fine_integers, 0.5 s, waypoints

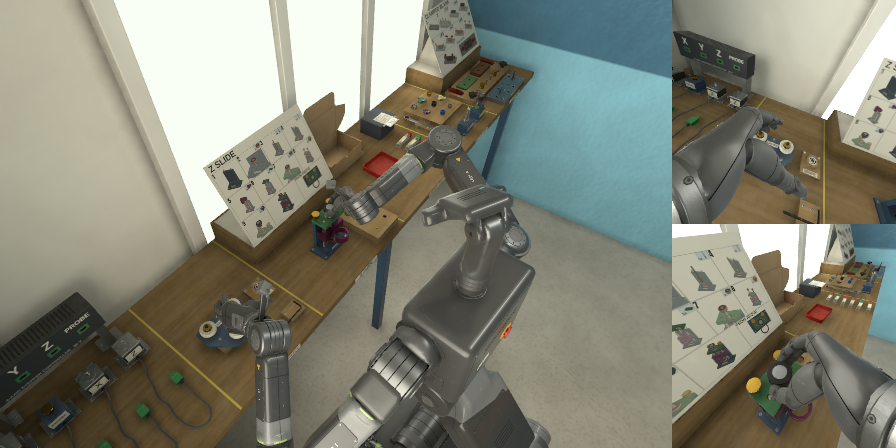R 522 -99 188, 56 25 -79, 40 -91 0, 36, tips 16 20 124, 24 72 126, 6 72 126, -10 43 56, -22 42 51. L 440 303 214, 49 -59 -64, -77 -64 0, 96, tips 15 12 123, 21 -106 124, 4 -106 125, -13 -107 122, -28 -104 102. Base. Camera -135 555 1145, 47 -48 -74, -73 -68 -2
52214,-9886,18800,-27892,-5873,-9554,3648,1559,2021,12418,2415,7151,12562,619,7188,12579,-995,4332,5555,-2190,4172,5075,44042,30298,21372,23214,-10818,10800,9600,1503,1197,12309,2111,-10566,12424,397,-10620,12530,-1256,-10690,12154,-2815,-10437,10222,0,0,0

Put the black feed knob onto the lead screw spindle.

52226,-9859,18779,-27878,-5863,-9550,4894,1552,1280,12422,2432,8026,12569,621,7990,12580,-995,4132,5955,-2190,4072,5375,44044,30302,21369,23221,-10833,10807,9600,1500,1194,12310,2112,-10563,12425,397,-10616,12531,-1257,-10692,12153,-2816,-10435,10223,-6,-6,-4
